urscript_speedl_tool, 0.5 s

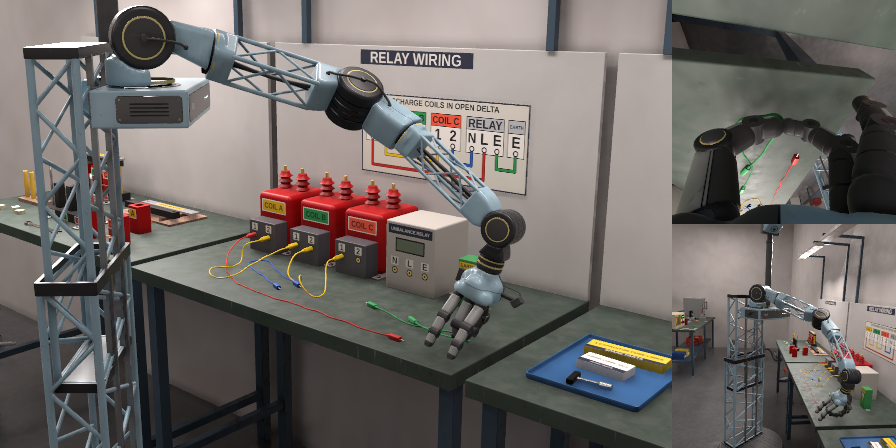R 289 732 1825, -29 96 3, -59 -15 -79, 0, tips 0 -12 158, 30 97 175, 0 6 161, -30 98 175. Base. Camera 763, 0 24 97, 100 0 0

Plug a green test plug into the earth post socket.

speedl(in_tool([0.000, 0.000, 0.000, 0.00, 0.00, 0.00]), a=5)
rq_move(218)
set_thumb([0.000, -0.024, 0.002])
set_index([0.000, 0.040, -0.029])
set_middle([0.000, 0.035, 0.005])
set_ring([0.000, 0.039, -0.027])
set_base([0.000, 0.000, 0.000])
